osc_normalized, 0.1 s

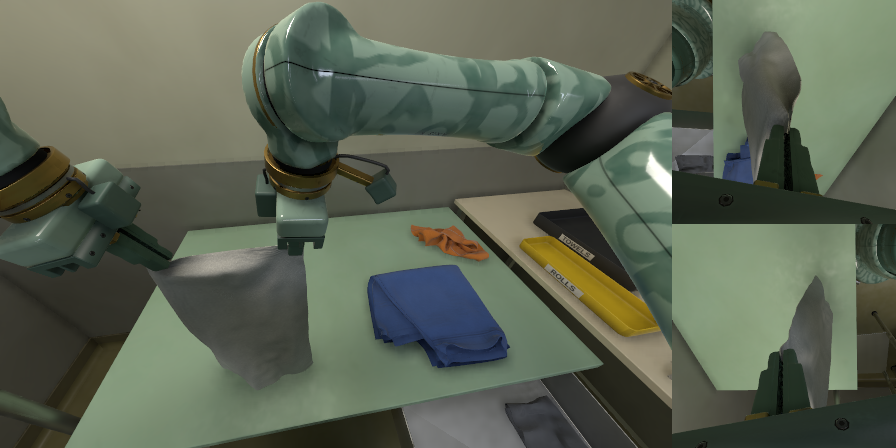R 385 13 1184, 23 15 -96, -97 -1 -23, 2. L 384 196 1184, 23 -22 -95, 97 3 22, 3. Base. Head -8 38. Camera 144 -12 1406, 78 -11 -62, -14 -99 0

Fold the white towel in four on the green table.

[0.059, -0.004, -0.042, 0.005, 0.012, 0.004, 0.94, 0.058, -0.001, -0.036, -0.001, 0.017, 0.002, 0.93, 0.000, 0.000, 0.000, 0.000, 0.000]
